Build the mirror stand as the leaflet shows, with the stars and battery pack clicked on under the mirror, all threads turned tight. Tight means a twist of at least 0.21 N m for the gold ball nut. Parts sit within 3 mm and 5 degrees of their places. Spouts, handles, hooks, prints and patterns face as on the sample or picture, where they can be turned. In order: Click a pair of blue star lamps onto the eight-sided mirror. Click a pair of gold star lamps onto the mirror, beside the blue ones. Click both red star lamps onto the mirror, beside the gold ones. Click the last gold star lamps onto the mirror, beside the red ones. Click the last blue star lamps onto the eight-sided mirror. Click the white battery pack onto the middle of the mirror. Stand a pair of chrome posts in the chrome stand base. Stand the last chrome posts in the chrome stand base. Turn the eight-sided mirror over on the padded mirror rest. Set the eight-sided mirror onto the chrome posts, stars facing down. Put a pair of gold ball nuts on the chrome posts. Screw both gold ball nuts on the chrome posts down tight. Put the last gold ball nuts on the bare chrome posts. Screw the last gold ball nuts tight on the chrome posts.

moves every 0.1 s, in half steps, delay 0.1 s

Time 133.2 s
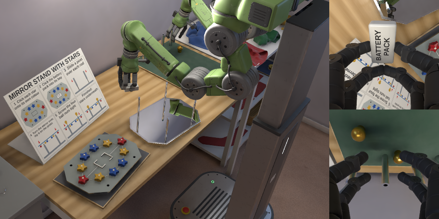C540 R533761719478596516443501418044t518470646i518530646m482529646r482470646e593721650 L479744574491600497535500406027t519519645i518476647m482496640r482505639e548709542

L461500381498466501500
L463500379498466499500
L465498380500466500500
L470500377498466501500
L473500376498466501500
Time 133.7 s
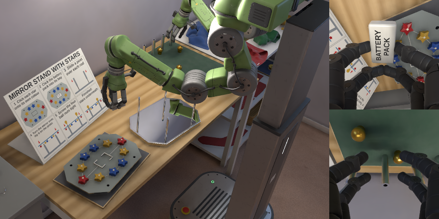C540 R533761719478596516443501418044t518470646i518530646m482529646r482470646e593722651 L469744544492600495562501422027t519519645i518476647m482496640r482505639e545709536

L475500375498466499500
L477502375498466499500
L484518379498468501500
R502496499 L488538388498470501500e479518471
R502486499e498500501 L494568426498480501500t499457472i501561446e490530483
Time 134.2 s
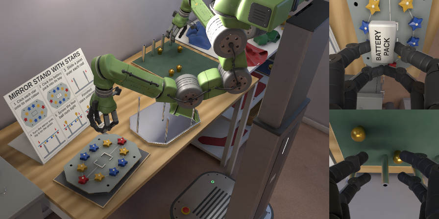C540 R533761719478596516443501418044t518470646i518530646m482529646r482470646e593722651 L463748509495600492584500446027t519519645i518476647m482496640r482505639e538711528

R502476499 L498586464498490501500
R500472500 L501574488
R502474501 L503550497
R502484499 L502524501
R502492499
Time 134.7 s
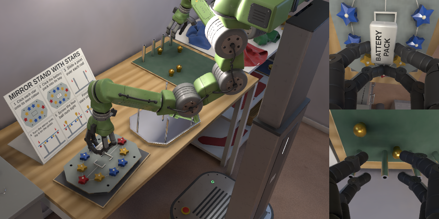C540 R533755719478596516443501418044t518470646i518530646m482529646r482470646e592721651 L462764504495599491587500450026t517519645i518476647m482496640r482505639e539718527

hold
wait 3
R504500501 L504500499
hold
hold
hold
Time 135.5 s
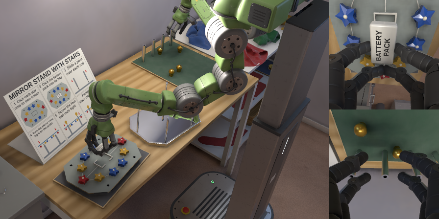C540 R533755719478596516443501418044t518470646i518530646m482529646r482470646e592721652 L463765504495599491587500450026t517519645i518476647m482496640r482505639e539718527

L503512497501498498500
L505528497501496498500
L505540497501496498500
L505544497501496498500
L503536497
